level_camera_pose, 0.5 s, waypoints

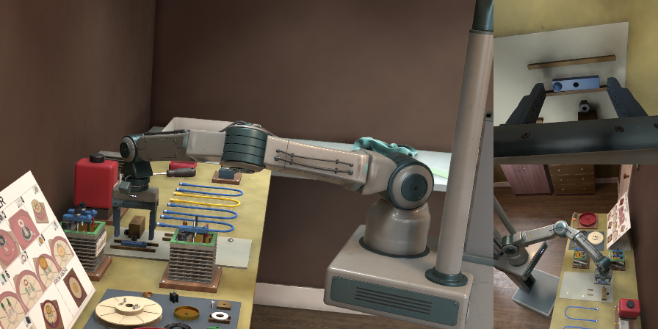R -236 671 1898, 1 100 0, -100 1 9, 78. Base. Camera 1533, 2 24 97, 100 -8 0
R441668724501600500400501509078 B500500500

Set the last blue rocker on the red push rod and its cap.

R441673724501600500400501509078
